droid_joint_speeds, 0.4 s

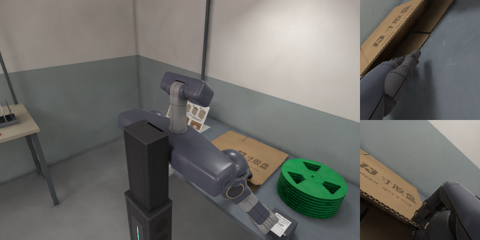R joints 27 38 -100 77 -46 -60 102, 583 -35 52, 64 0 -76, 76 0 64, 0, tips 16 30 123, 21 44 123, 5 46 123, -12 47 121, -28 49 109. L joints -5 -4 11 95 26 -54 -39, 459 169 -22, 12 -4 -99, -90 42 -12, 29, tips 56 -104 74, 27 -142 99, 4 -153 102, -18 -145 97, -39 -121 88. Torso joints 524. Base. Camera -466 -520 996, 62 63 -46, 72 -69 2

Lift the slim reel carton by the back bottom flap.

[0.00, 0.00, 0.00, 0.00, 0.00, 0.00, 0.00, 1.00, 0.000, 0.004, -0.002, 0.000, 0.000, 0.000, 0.000, 0.000, 0.000, 0.000, 0.000, 0.000, 0.000, 0.000, 0.000, 0.00, 0.00, 0.00, 0.00, 0.00, 0.00, 0.00, 0.86, 0.000, 0.000, 0.000, 0.000, -0.002, -0.004, 0.000, 0.000, 0.000, 0.000, 0.000, 0.000, 0.000, 0.000, 0.000, 0.000, 0.000, 0.000, 0.000]
